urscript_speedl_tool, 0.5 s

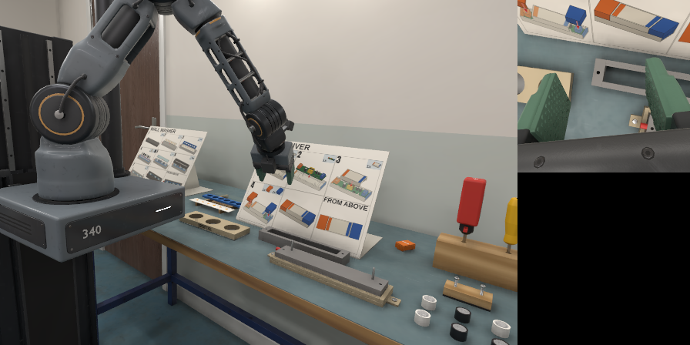R 55 160 818, 21 79 58, 94 0 -34, 67. Base. Camera 351, 1 19 98, 100 -5 0

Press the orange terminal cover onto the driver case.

speedl(in_tool([0.000, 0.000, 0.000, 0.00, 0.00, 0.00]), a=5)
rq_move(73)
set_base([0.304, -0.002, -0.023])
